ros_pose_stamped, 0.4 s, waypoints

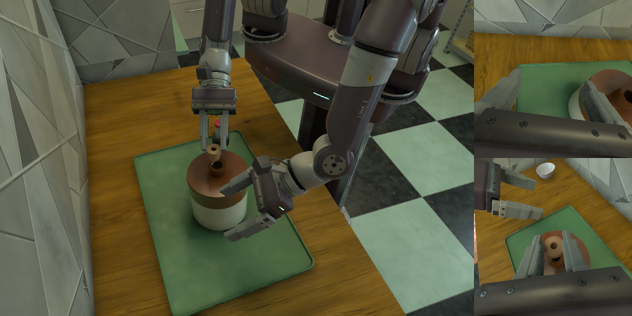R 433 -15 238, 61 54 -57, 66 -75 0, 30. L 517 112 202, 60 -52 -61, -65 -76 -1, 94. Base. Camera 798 385 779, -50 -46 -73, -67 74 0
right_pose: {position: {x: 0.4328, y: -0.0149, z: 0.2375}, orientation: {x: -0.828, y: -0.316, z: -0.433, w: 0.164}}
right_gripper: {position: 0.0302}
left_pose: {position: {x: 0.5168, y: 0.1119, z: 0.2019}, orientation: {x: 0.840, y: -0.314, z: 0.416, w: 0.152}}
left_gripper: {position: 0.0937}
base: {forward: 0.0000, left: 0.0000, turn_left: 0.000}

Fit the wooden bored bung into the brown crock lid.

right_pose: {position: {x: 0.4288, y: -0.0104, z: 0.2375}, orientation: {x: -0.826, y: -0.319, z: -0.433, w: 0.167}}
right_gripper: {position: 0.0186}
left_pose: {position: {x: 0.5165, y: 0.1117, z: 0.2020}, orientation: {x: 0.840, y: -0.316, z: 0.415, w: 0.152}}
base: {forward: 0.0002, left: 0.0001, turn_left: 0.001}
